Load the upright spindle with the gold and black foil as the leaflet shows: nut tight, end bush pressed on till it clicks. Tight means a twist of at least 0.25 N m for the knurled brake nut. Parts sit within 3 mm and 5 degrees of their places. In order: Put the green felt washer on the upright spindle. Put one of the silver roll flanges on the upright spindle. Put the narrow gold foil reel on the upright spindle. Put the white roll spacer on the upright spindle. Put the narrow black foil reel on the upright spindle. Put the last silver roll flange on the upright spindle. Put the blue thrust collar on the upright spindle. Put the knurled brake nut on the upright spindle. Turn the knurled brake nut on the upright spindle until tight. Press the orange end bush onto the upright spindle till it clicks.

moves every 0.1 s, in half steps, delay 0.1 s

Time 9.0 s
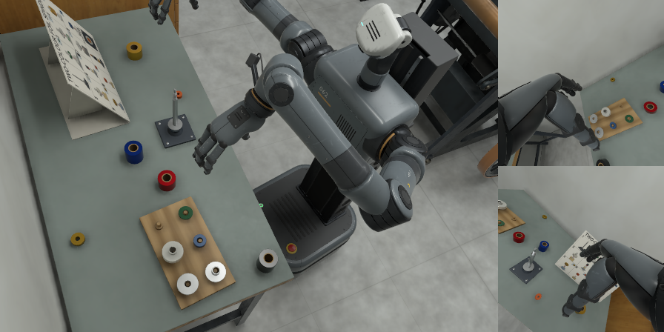C560 R478730496500600501418501443096t517487622i529606624m506607625r482607621e537752547 L515711371501600500582500557096t517513622i529394623m506393625r482393621e600703340

hold
Rm500498500
Rm500481499r501490501
Rm500456486r504458495
Ri500499500m500445464r505437468
Rm500459458r503450449
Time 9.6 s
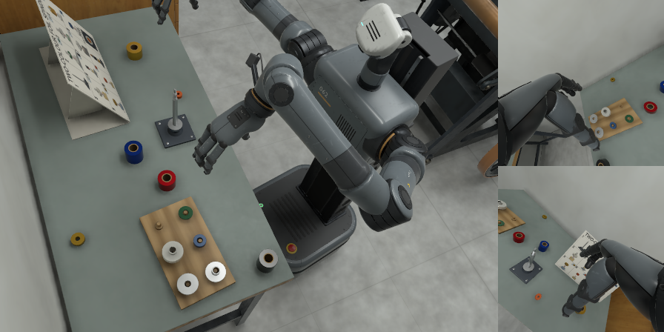C560 R478730496500600501418501443085t517487622i529606624m506572617r485577620e537752547 L515711371501600500582500557096t517513622i529394623m506393625r482393621e600703340

Rm500483470r501478455
Rm500496487
Rm500499494r500500492
Ri500499501m500500495
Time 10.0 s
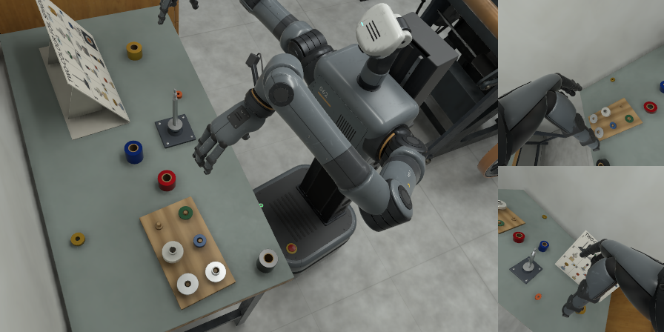C560 R478730496500600501418501443071t517487622i529605624m506544579r487540569e537752547 L515711371501600500582500557096t517513622i529394623m506393625r482393621e600703340

R501506492499500498500t500506502i499489502
R504514479497500497500t500511502i498484502e513496510
R506530459495500497500t500512501i499487500e516494510
R509546436492500494500t500512500i499491499e509504505
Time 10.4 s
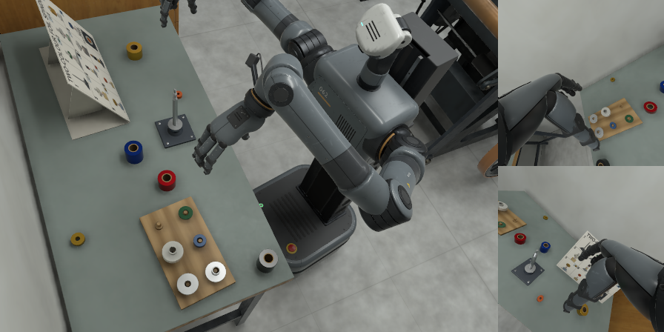C560 R478732492501600499418501443056t517495624i528592626m506544575r487540567e538752548 L515711371501600500582500557096t517513622i529394623m506393625r482393621e600703341

R511556421491500492500t500510500i500497500e503512500
R510560417490500490500t500504500i500495500e504506502
R510562417490500490500t501515500i499483499m500499498r500500498e500504500
R513562417488500492500t500502500i500498500m500499500r500500499e499504498
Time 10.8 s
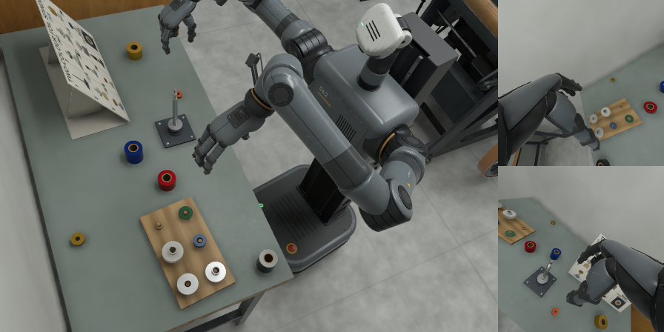C560 R480743478507600494418502443043t517505624i527586625m506544575r487540567e539753549 L515711371501600500582500557096t517513622i529394623m506393625r482393621e600703341

R513560417488500492500t500513499i499491499m500500498r500500498
R511560416488500492500t499495499i501509500m500500501r500500501
R511562416488500492500
R511562416488500492500t500493500
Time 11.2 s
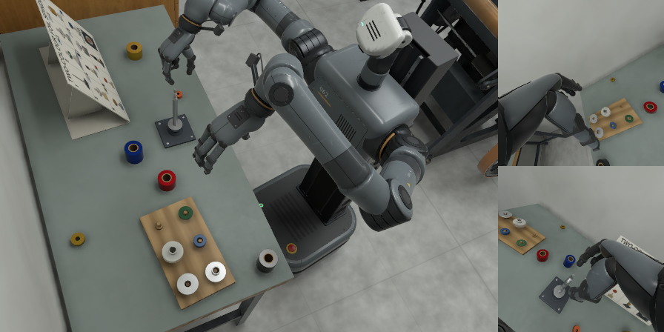C560 R483757457514598486418503443033t517513623i527580625m506544574r487540566e538751548 L515711371501600500582500557096t517513622i529394623m506393625r482393621e600703340

R511562416488500492500
R510560414488502492500
R510556420488502492500
R508550431489500493500
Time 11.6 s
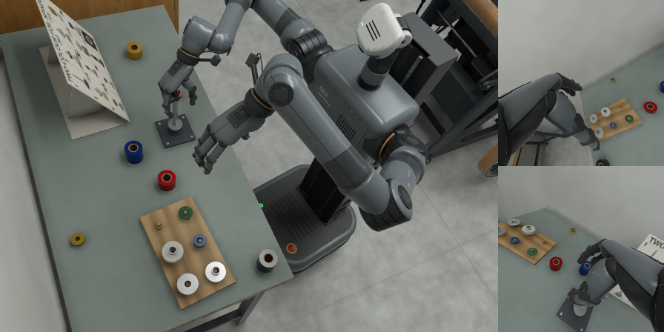C560 R485771439521595478418505443040t517508623i527585625m506544575r487540566e533744545 L515711371501600499582500557096t517513622i529394623m506393625r482393621e600703340

R506546438491500495500e473448470
R504542442491502495500e466494471
R503540441491502495500
R505544437489500493500
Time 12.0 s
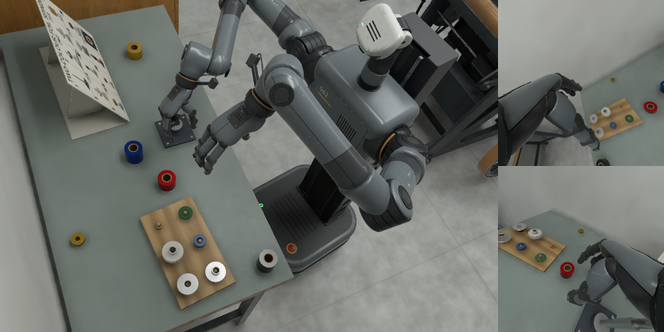C560 R487780425525593473418505442040t517508623i527585625m506544575r487540566e527735540 L515711371501600500582500557096t517513622i529394623m506393625r482393621e600703341

R506552428489500493500
R508558418489502493500
R512560413489502493500
R512560413489500493500
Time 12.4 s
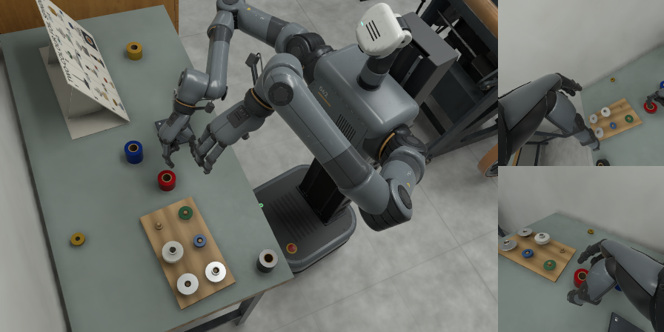C560 R489792409531589466418506442040t517508623i527585625m506544575r487540566e518755530 L515711371501600499582500557096t517513622i529394623m506393625r482393621e600703340

R510556417491500495500
R508552424492500496500
R506538441
R504522461497502500500
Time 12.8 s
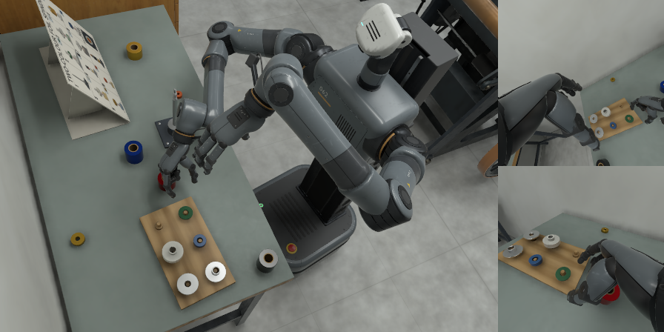C560 R491804392535585462419507441040t517508623i527585625m506544575r487540566e514771515 L515711371501600499582500557096t517513622i529394623m506393625r482393621e600703340

R503510482
hold
hold
hold
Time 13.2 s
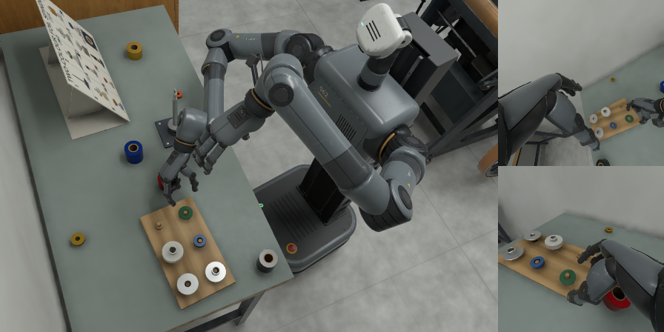C560 R492806388534585461419506442040t517508623i527585625m506544575r487540566e514775510 L515711371501600500582500557096t517513622i529394623m506393625r482393621e600703340

R499502498
R501512489
R504522479
R506532469
R506538467
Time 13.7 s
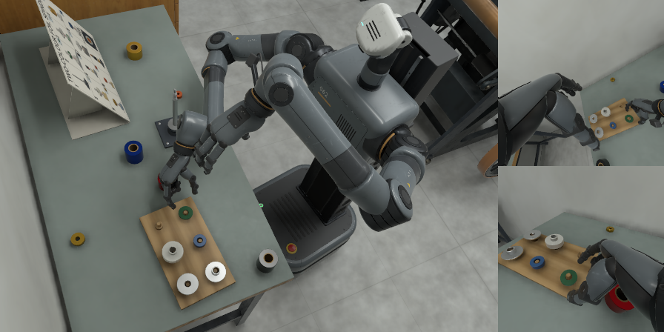C560 R492808386534585461419506442040t517508623i527585625m506544575r487540566e514777508 L515711371501600500582500557096t517513622i529394623m506393625r482393621e600703340

R505538475
R503532487
R502526496
R500518500e500502500
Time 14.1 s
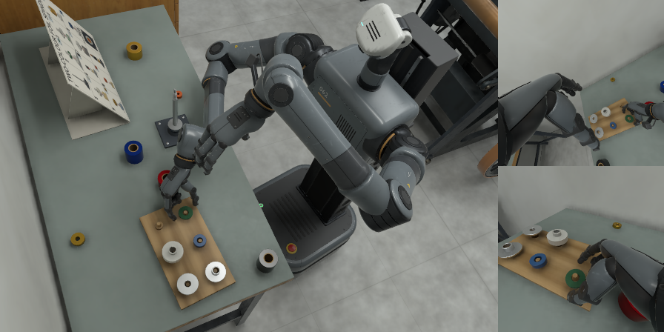C560 R493816380535585461419506442040t517508623i527585625m506544575r487540566e515781503 L515711371501600500582500557096t517513622i529394623m506393625r482393621e600703340

R500510500
R500504500
hold
Rt499500500
R500502500t499503500i499496500
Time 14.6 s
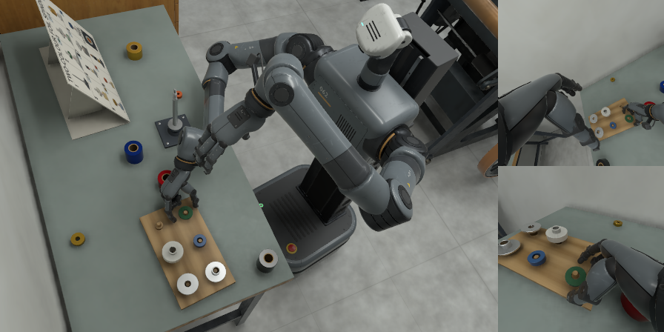C560 R493818380534585460419506442041t517507623i527585625m506544575r487540566e515782503 L515711371501600500582500557096t517513622i529394623m506393625r482393621e600703341

R500500500i500497500
R503496500t500507500i499493500m500500499r500500499
Rt500511500i499491500m500500497r500500497
Rt501511500i499491500
Rt501511499i500491499m500500497r500500497
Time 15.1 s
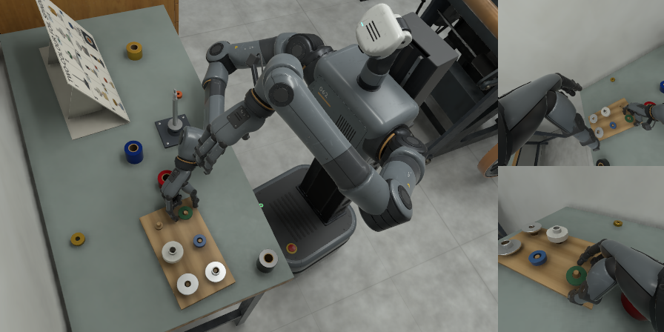C560 R494818380534585461419506442033t517512623i526579625m506544573r487540565e515782503 L515711371501600500582500557096t517513622i529394623m506393625r482393621e600703341

Rt500509499i499492499m500500497r500500497
Rt500509499i499492499m500500497r500500497
Rt500509499i499491499m500500497r500500497
Rt501510499i499490498m500500497r500500497
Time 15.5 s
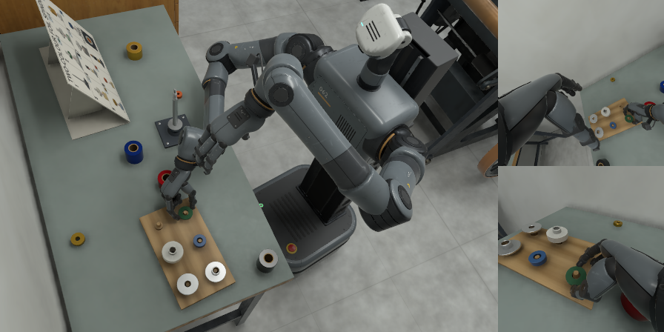C560 R494818380534585461419506442023t517519623i526573625m506544569r487540561e515781503 L515711371501600500582500557096t517513622i529394623m506393625r482393621e600703341

Ri499489498m500500497
Ri499490498r500501498
Rt501504499i500496499m500500499r500501500
R500498500t500499500i500501500m500500502r500500501
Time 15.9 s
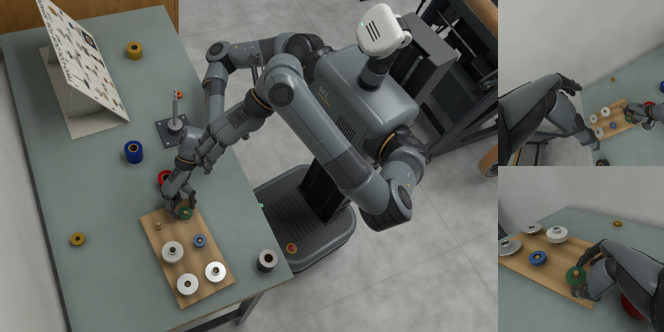C560 R494818380534585461419506442022t516520623i526573625m506544566r487541558e515781503 L515711371501600500582500557096t517513622i529394623m506393625r482393621e600703341

Ri500501500
Rt500498500i500502500
Rt500498500i500502500
Rt500496500i500504500
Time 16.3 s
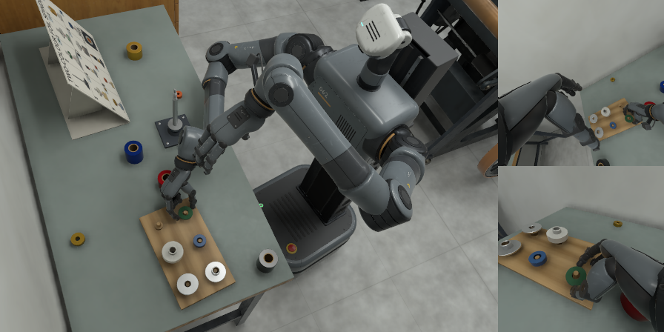C560 R493817380534585461419506442025t516518623i526575625m506544568r487541559e515781503 L515711371501600500582500557096t517513622i529394623m506393625r482393621e600703341

Rt501491500i501509500m500500503r500499504
R501492502t501491500m500500505r500499505
R501478502m500500505r500500505
R496462514m500500504r500501504
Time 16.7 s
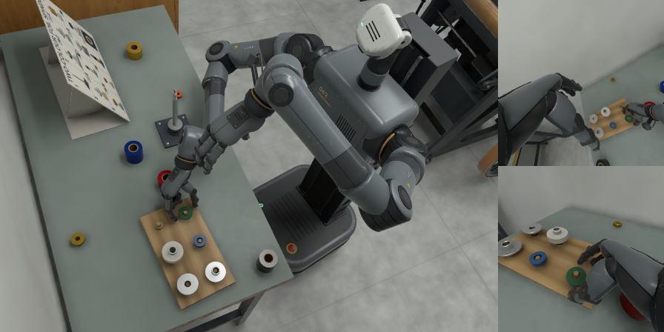C560 R494816380534585461419506442038t517509623i527584625m506544572r487540563e515781503 L515711371501600500582500557096t517513622i529394623m506393625r482393621e600703341

R489452534
R489454543
R490466539r500500501
R492480525
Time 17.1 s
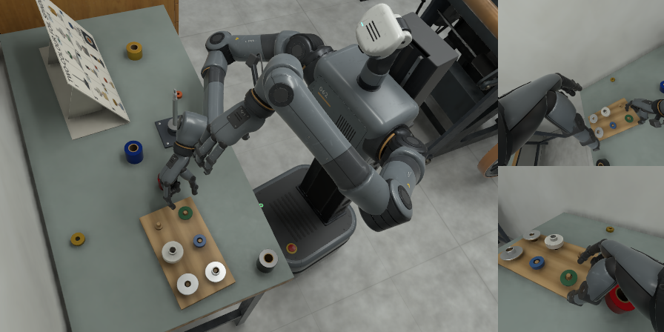C560 R492807387534585460419506442040t517507623i527585625m506543574r487541566e514776509 L515711371501600500582500557096t517513622i529394623m506393625r482393621e600703341

R495492509
hold
hold
hold
R501510492
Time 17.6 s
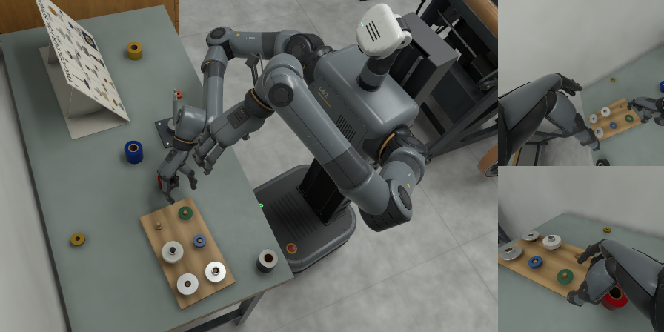C560 R491805389534585461419506442040t517507623i527585625m506544575r487541567e514774512 L515711371501600500582500557096t517513622i529394623m506393625r482393621e600703341

R502520480
R504530471
R505536468
R507536474
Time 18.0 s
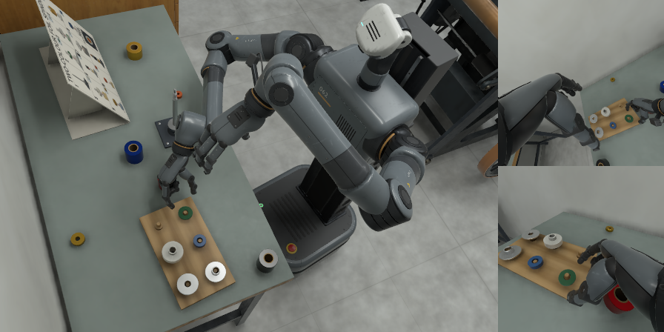C560 R491809386534585461419506442040t517507623i527585625m506544575r487541567e514777508 L515711371501600500582500557096t517513622i529394623m506393625r482393621e600703341

R509532480t500502500i500497500
R509526485t500504500i500495500
R508520491t500504500
R506510495t500504500
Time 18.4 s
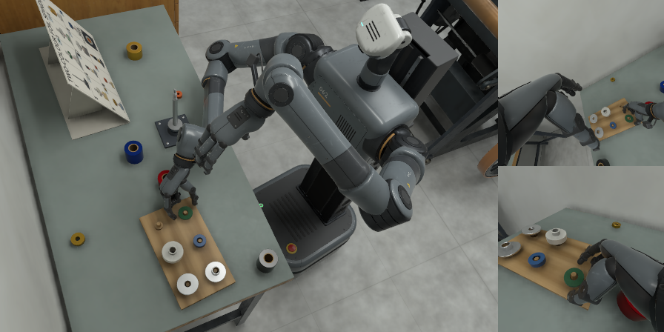C560 R493816381535585461419506442037t517509623i527582625m506544575r487541567e515781504 L515711371501600500582500557096t517513622i529394623m506393625r482393621e600703341

Rt500501500i500498500
R500500500t500504500i500494500m500500499r500500498
Rt500499500i500499500m500500501r500499500
Rt500501500i500498500
